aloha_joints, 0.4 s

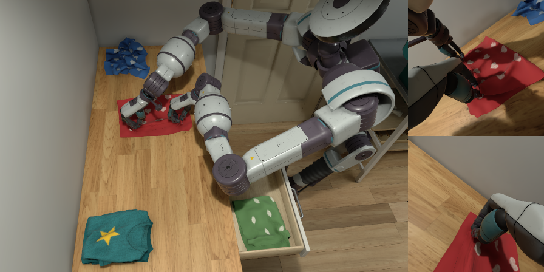R joints 108 35 -95 89 49 -59 63, 867 -87 840, -1 -1 -100, 100 9 -1, 0, tips 20 45 152, 27 59 153, 6 60 153. L joints 97 20 -88 111 33 -93 90, 654 -123 839, 0 0 -100, -100 -3 0, 0, tips 21 -55 152, 30 -73 155, 6 -72 152. Torso joints 424. Base. Camera 719 898 2019, -11 -60 -79, -99 11 5
[1.700, 0.341, -1.542, 1.931, 0.569, -1.617, 1.579, 0.00, 0.021, -0.055, 0.152, 0.030, -0.073, 0.155, 0.006, -0.072, 0.152, 1.890, 0.606, -1.655, 1.559, 0.852, -1.029, 1.093, 0.00, 0.020, 0.045, 0.152, 0.027, 0.059, 0.153, 0.006, 0.060, 0.153, 0.424, 0.000, 0.000, 0.000]

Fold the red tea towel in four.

[1.700, 0.341, -1.542, 1.931, 0.570, -1.618, 1.579, 0.47, 0.022, -0.020, 0.154, 0.030, -0.095, 0.155, 0.006, -0.095, 0.154, 1.890, 0.606, -1.656, 1.558, 0.852, -1.028, 1.093, 0.44, 0.021, 0.019, 0.154, 0.030, 0.095, 0.155, 0.006, 0.096, 0.154, 0.424, 0.000, 0.000, 0.000]
